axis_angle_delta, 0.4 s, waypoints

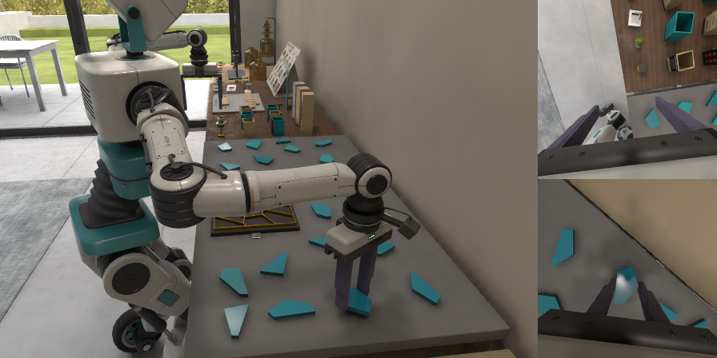R 253 -660 33, 0 0 -100, -99 -10 0, 51. L 390 360 142, 0 0 -100, 90 -44 0, 128. Base. Camera -180 -1049 568, 47 76 -45, 85 -53 0

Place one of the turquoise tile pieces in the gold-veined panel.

right position: 0.8 6.0 3.5; rotation: 0.06 -0.02 1.00 5.8; gripper: 4.1
left position: 0.0 0.0 0.0
base: 0.0 0.0 0.0
